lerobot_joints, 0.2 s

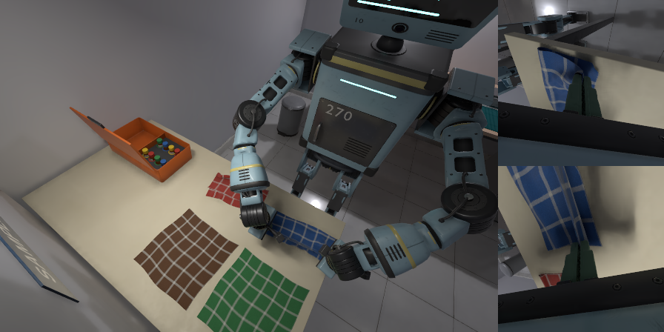R joints 85 10 -116 54 120 -75 -53, 450 -90 41, -42 12 -90, 91 1 -42, 2. L joints 88 18 -120 65 -58 70 117, 430 132 40, -43 -14 -89, 90 -18 -40, 2. Torso joints 519. Base. Camera 855 31 831, -58 -33 -74, -54 84 6
{"right_j1.pos": 84.9, "right_j2.pos": 10.3, "right_j3.pos": -115.9, "right_j4.pos": 54.2, "right_j5.pos": 120.0, "right_j6.pos": -74.6, "right_j7.pos": -53.0, "right_grip.pos": 2, "left_j1.pos": 87.7, "left_j2.pos": 17.8, "left_j3.pos": -120.1, "left_j4.pos": 64.5, "left_j5.pos": -58.2, "left_j6.pos": 70.4, "left_j7.pos": 117.1, "left_grip.pos": 2, "t1.pos": 518.8, "forward.pos": 0.0, "left.pos": 0.0, "turn_left.pos": 0.0}

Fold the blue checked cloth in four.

{"right_j1.pos": 83.9, "right_j2.pos": 9.4, "right_j3.pos": -115.8, "right_j4.pos": 51.9, "right_j5.pos": 120.0, "right_j6.pos": -75.3, "right_j7.pos": -54.0, "right_grip.pos": 0, "left_j1.pos": 87.0, "left_j2.pos": 17.2, "left_j3.pos": -120.0, "left_j4.pos": 63.0, "left_j5.pos": -58.1, "left_j6.pos": 70.7, "left_j7.pos": 116.4, "left_grip.pos": 0, "t1.pos": 518.8, "forward.pos": 0.0, "left.pos": 0.0, "turn_left.pos": 0.0}
